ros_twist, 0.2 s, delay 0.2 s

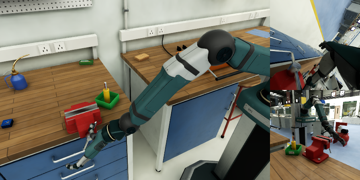R 775 -259 918, 51 -79 -35, 70 61 -36, 96, tips 11 -35 106, 21 130 107, 4 131 108. Camera 768 219 1494, -36 -73 -59, -90 44 0

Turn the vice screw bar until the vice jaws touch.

twist: {linear: {x: 0.030, y: -0.020, z: -0.225}, angular: {x: 0.00, y: -0.02, z: -0.05}}
gripper: {position: 0.096}
thumb: {thumb_x: 0.004, thumb_y: -0.006, thumb_z: 0.002}
index: {index_x: 0.000, index_y: 0.000, index_z: 0.000}
middle: {middle_x: 0.000, middle_y: 0.000, middle_z: 0.000}
